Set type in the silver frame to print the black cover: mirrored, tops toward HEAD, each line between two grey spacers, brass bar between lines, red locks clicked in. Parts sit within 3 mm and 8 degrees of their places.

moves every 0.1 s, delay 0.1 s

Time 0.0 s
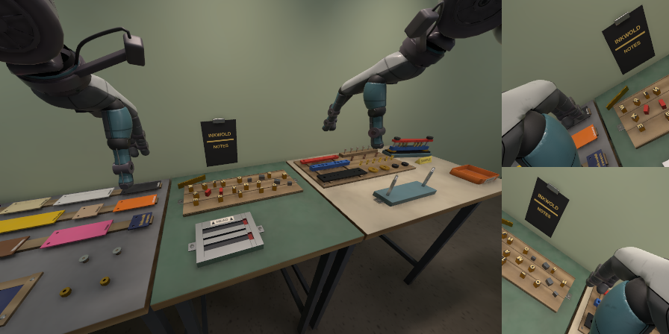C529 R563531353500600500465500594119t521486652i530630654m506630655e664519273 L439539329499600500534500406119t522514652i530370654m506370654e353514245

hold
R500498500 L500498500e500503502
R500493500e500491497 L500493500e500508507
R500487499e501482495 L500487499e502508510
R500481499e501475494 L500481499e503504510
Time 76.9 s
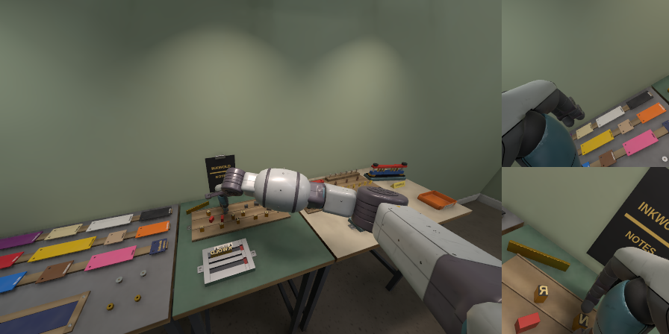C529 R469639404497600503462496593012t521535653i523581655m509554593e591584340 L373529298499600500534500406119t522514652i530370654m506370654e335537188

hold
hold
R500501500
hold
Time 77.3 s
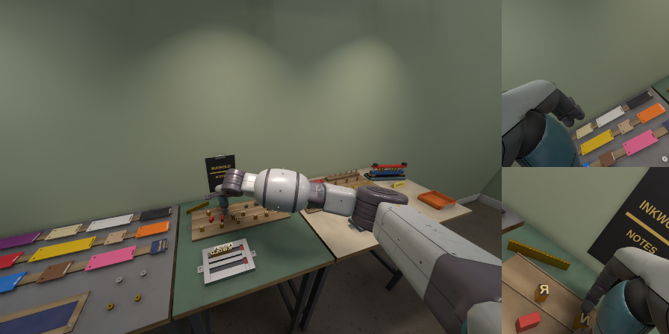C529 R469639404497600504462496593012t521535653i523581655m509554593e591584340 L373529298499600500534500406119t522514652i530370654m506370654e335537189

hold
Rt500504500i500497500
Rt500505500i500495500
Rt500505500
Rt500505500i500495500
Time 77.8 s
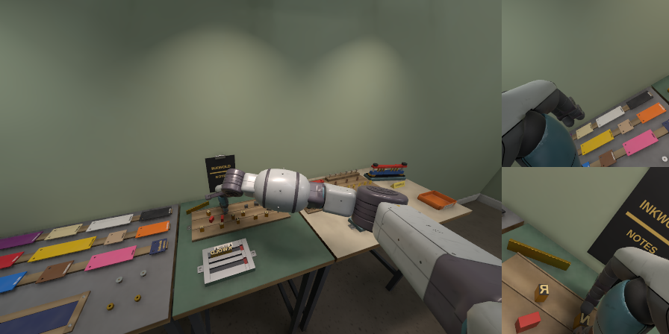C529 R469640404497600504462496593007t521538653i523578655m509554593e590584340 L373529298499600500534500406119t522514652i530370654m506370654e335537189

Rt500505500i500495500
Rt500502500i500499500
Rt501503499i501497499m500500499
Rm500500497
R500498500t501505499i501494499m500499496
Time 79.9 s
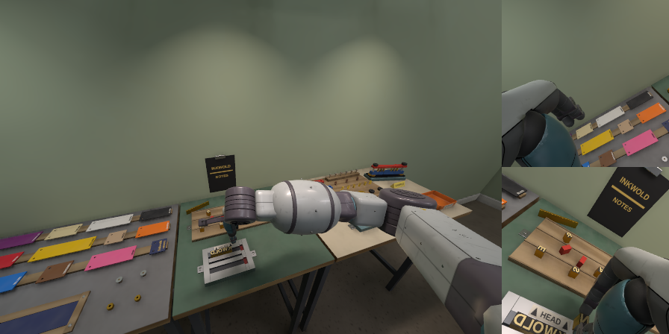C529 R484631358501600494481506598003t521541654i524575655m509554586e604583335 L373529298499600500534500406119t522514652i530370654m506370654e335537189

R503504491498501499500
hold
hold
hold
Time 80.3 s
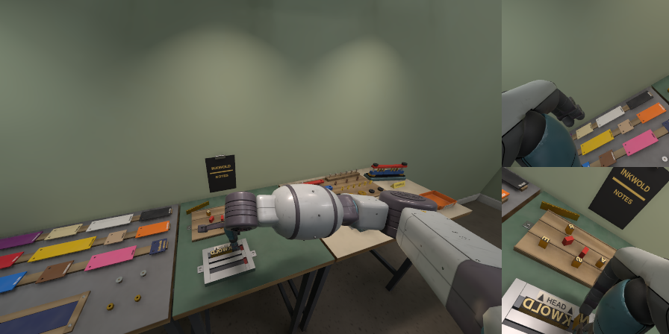C529 R485632352502600492483509598003t521541654i524575655m509554586e604584334 L373529298499600500534500406119t522514652i530370654m506370654e335537188

R499504500500501501500
R499508500500502501500
R500509500
R500508501
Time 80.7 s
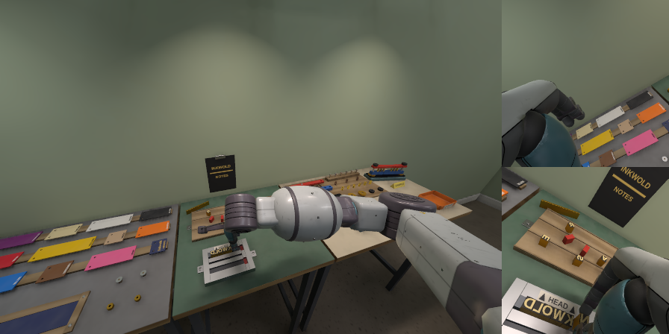C529 R485634353501600491485509598003t521541654i524575655m509554586e604585334 L373529298499600500534500406119t522514652i530370654m506370654e335537189

R500506501
R499505501
R499503501501500501500
R500503501
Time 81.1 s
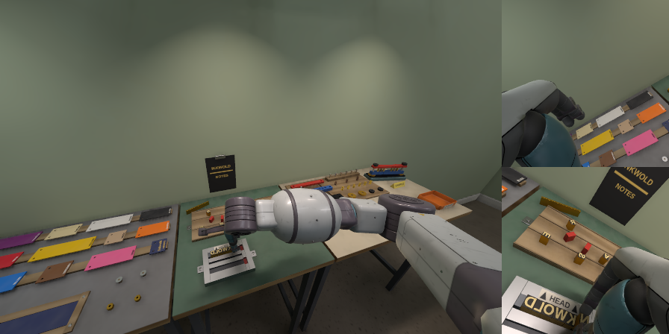C529 R485637353501600492485509598003t521541654i524575655m509554586e604586334 L373529298499600500534500406119t522514652i530370654m506370654e335537189

R501502500504500501500
R501503498507500502500
R501504496509500503500
R501504496508500503500e505503496
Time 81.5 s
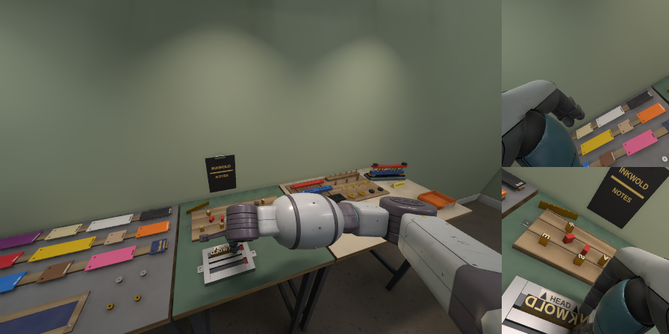C529 R485638353499600499485501599003t521541654i524574655m509554586e605588333 L373529298499600500534500406119t522514652i530370654m506370654e335537189

R500502497505500502500
hold
R499501499
R499501500
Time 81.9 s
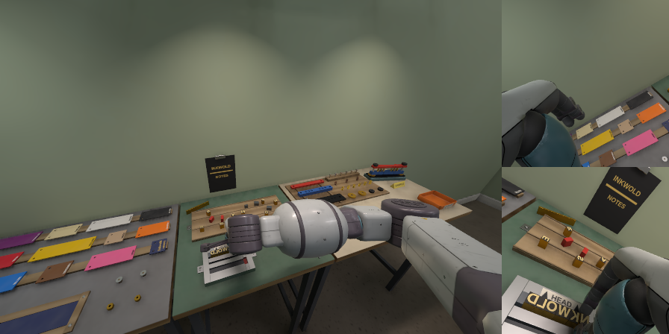C529 R485639352497600505485495599002t521541653i524575656m509554586e606589331 L373529298499600500534500406119t522514652i530370654m506370654e335537189

R499501500t502504499m500500499
hold
hold
Rt501502499i500498499
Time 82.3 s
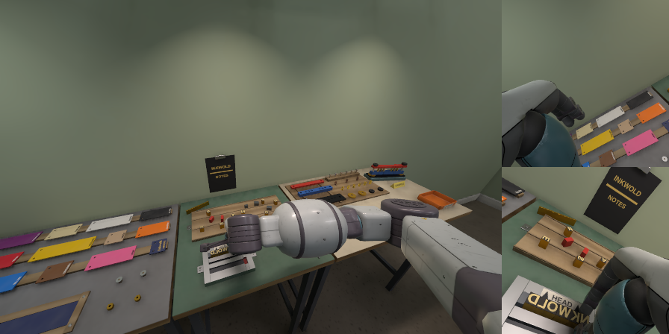C529 R485639352497600505485495599002t521541653i524575656m509554585e606589332 L373529298499600500534500406119t522514652i530370654m506370654e335537189

Rt499500500i500500501m500500501
Ri500501500
Rt500499500
Rt500498500i500500499
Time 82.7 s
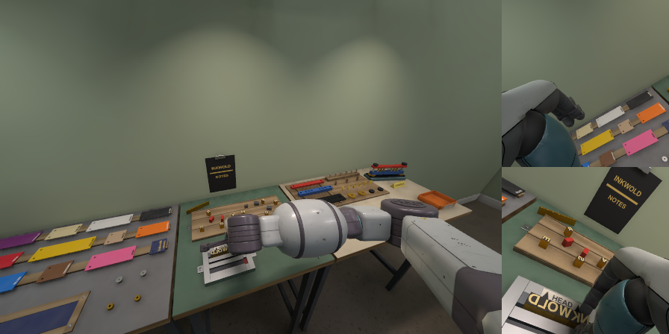C529 R485639352497600505485495599003t521541653i524576656m509554586e606589332 L373529298499600500534500406119t522514652i530370654m506370654e335537189

Rt500497500i500501499
Rt500493500i499505499
Rt500491500i499507499m500500503
Rt501491500i499504500m500499504
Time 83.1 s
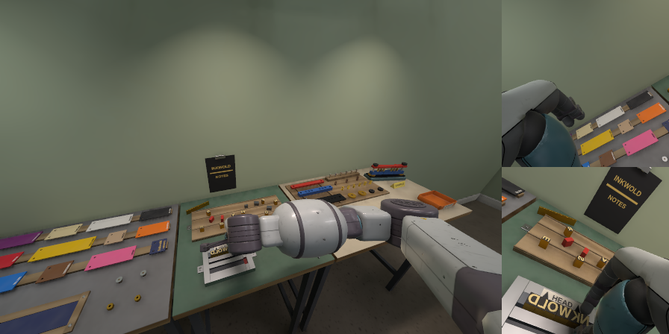C529 R485639352497600505485495599006t521539653i524578655m509554586e606589332 L373529298499600500534500406119t522514652i530370654m506370654e335537189

Rt501497500m500499504
R500497500t501501500m500500503
R500493500t500503500i500499500
R500487501m500501502
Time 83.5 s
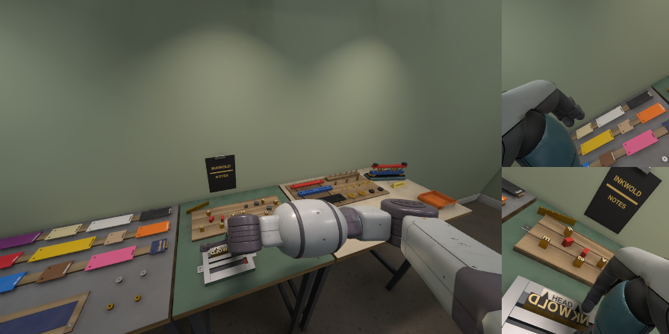C529 R485638352497600505485495599014t521533653i523582655m509553591e606589332 L373529298499600500534500406119t522514652i530370654m506370654e335537188

R501481502500499500500
R504480507500493500500
R508484514500484499500e526477495
R513490524500474499500e539471488
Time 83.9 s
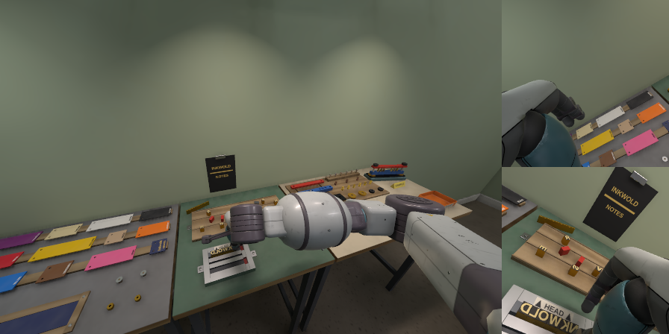C529 R486631354497600505478495597012t521535653i523581655m509554592e608585332 L373529298499600500534500406119t522514652i530370654m506370654e335537189

R517497532499465500500e547469481
R519500536499462500500e544472479
R518500534500465501500e533476483
R516499531500468502500e521475490
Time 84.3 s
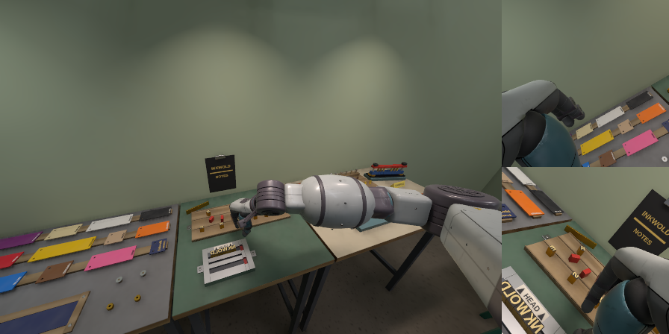C529 R492629367497600503435496576012t521535653i523581655m509554593e623574326 L373529298499600500534500406119t522514652i530370654m506370654e335537189

R515501528499471501500e513479495
R514500527499473501500e506485499
R513502526499473501500
R513503526500473501500
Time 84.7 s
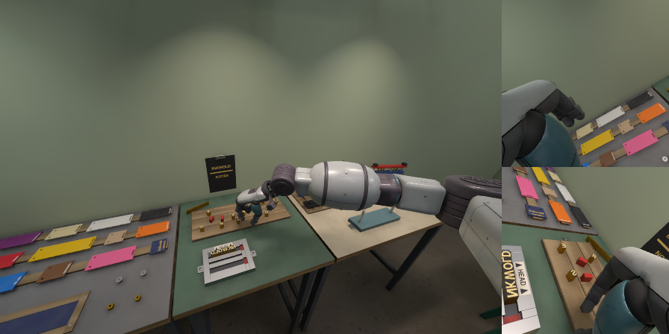C529 R499629378496600501410496543012t521535653i523581655m509554593e629565324 L373529298499600500534500406119t522514652i530370654m506370654e335537189

R513501527500473501500
R513504526500473500500e485514508
R511504523500475500500e481522508
R509506519500479500500e481521508
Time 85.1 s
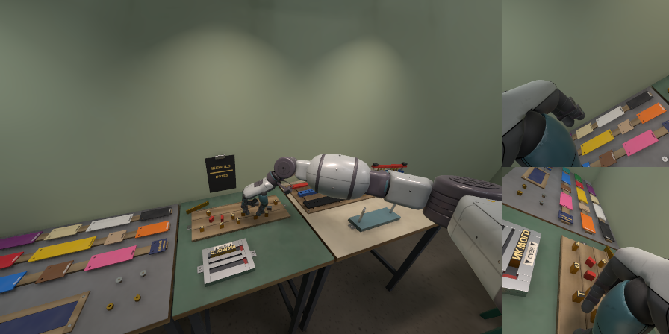C529 R504630389495600500400495506012t521535653i523581655m509554593e626567326 L373529298499600500534500406119t522514652i530370654m506370654e335537189

R507505513500486499500
R503504506500493499500
hold
hold
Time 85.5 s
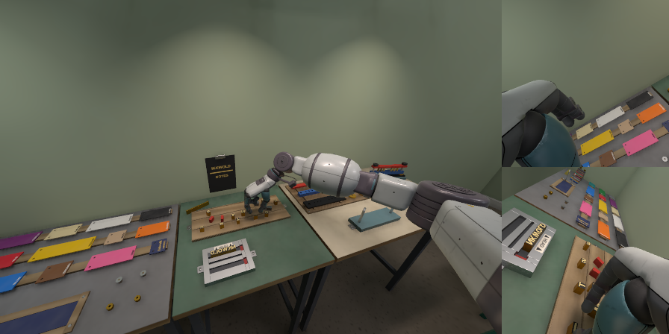C529 R506632393495600499401495488012t521535653i523581655m509554593e620573329 L373529298499600500534500406119t522514652i530370654m506370654e335537188

hold
hold
R501501501
R501503500
R501506500
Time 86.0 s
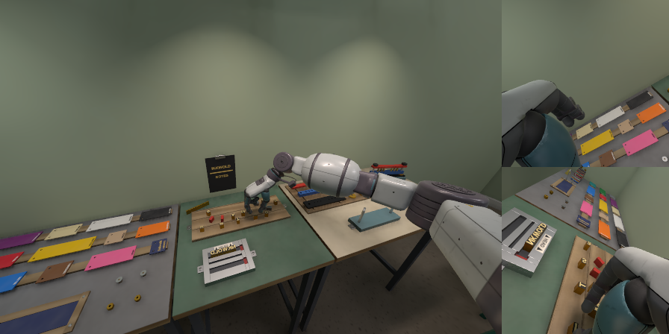C529 R506632393495600499401495489012t521535653i523581655m509554593e620573329 L373529298499600500534500406119t522514652i530370654m506370654e335537189

R500509500
R500512500
R500512500
R500511500
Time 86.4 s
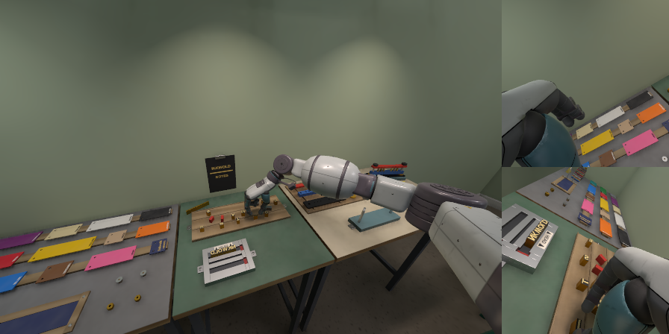C529 R507635393495600499401495489012t521535653i523581655m509554593e619575329 L373529298499600500534500406119t522514652i530370654m506370654e335537189

R500507500
R500505500
hold
hold
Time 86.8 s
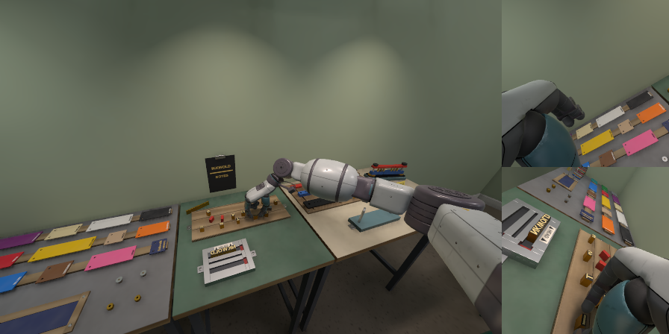C529 R507639393495600499401495489012t521535653i523581655m509554593e619576328 L373529298499600500534500406119t522514652i530370654m506370654e335537189

hold
Rt500502500i500496500
Rt500504500i501495500
Ri501495500
Rt500503500i501495500
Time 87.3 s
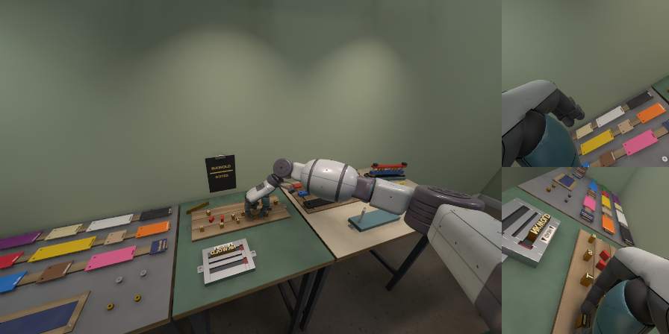C529 R507639393495600499401495489009t521537653i523578655m509554593e619576328 L373529298499600500534500406119t522514652i530370654m506370654e335537189

Rt500503500i500495500
Rt500503500i500495500
Rt499500500i500498499
Rt500501500i500498499m500500498
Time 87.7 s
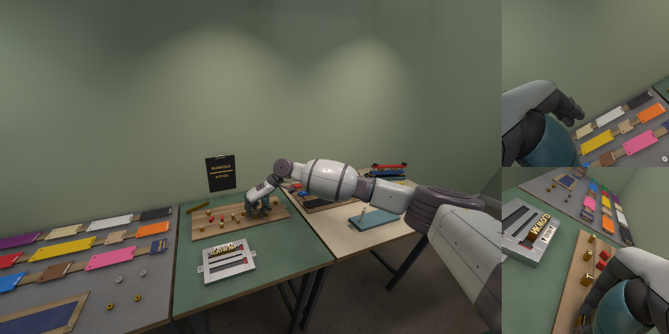C529 R507639393495600499401495489004t521539653i524574655m509554593e619576328 L373529298499600500534500406119t522514652i530370654m506370654e335537189

R500498500m500500497
R500494500t500504499i500497499m500500497
R499487499500501500500m500500497
R499479498500503499500
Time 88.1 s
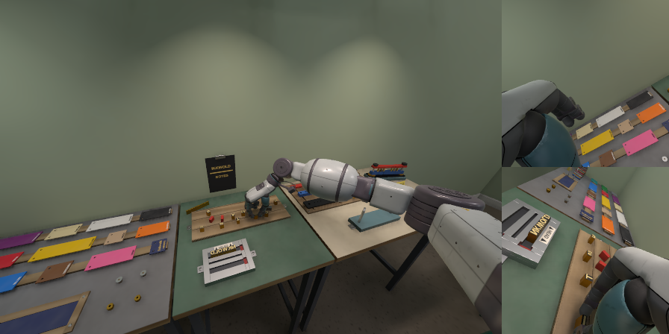C529 R507638393495600499401495489004t521539653i524574655m509554590e619576328 L373529298499600500534500406119t522514652i530370654m506370654e335537188

R496478492500510499500
R492482482500520498500e518483492
R489491474500526497500
R488495473501528498500
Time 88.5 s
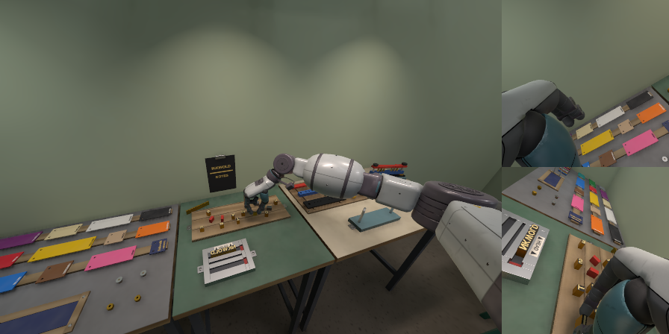C529 R505631389497600499400497504004t521540653i524574655m509554588e623571327 L373529298499600500534500406119t522514652i530370654m506370654e335537188

R488500473500528498500e510501492
R488499474500529498500e505513493
R487500473499530498500e498517497
R486501473499531498500
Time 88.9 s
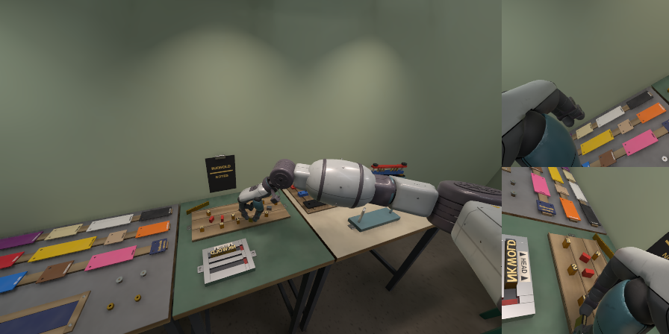C529 R500629378501600500410501543004t521540653i524574655m509554588e628571324 L373529298499600500534500406119t522514652i530370654m506370654e335537189

R486500472499532498500
R486502470499534498500
R484502467498537498500
R484504467498537497500e460522518
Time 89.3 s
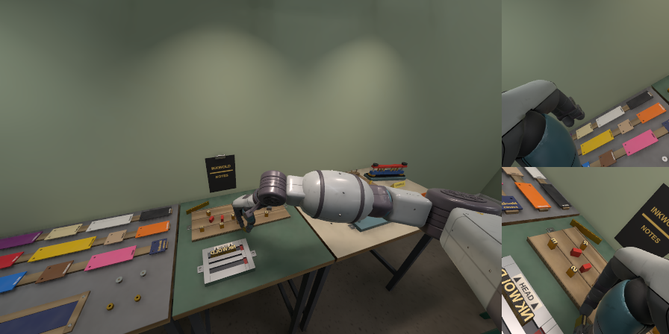C529 R494630366502600496439504579004t521540653i524574655m509554588e623577326 L373529298499600500534500406119t522514652i530370654m506370654e335537189

R486505473498532497500e460519517
R490505480498523498500e468515512
R495505489499513498500
R499503495
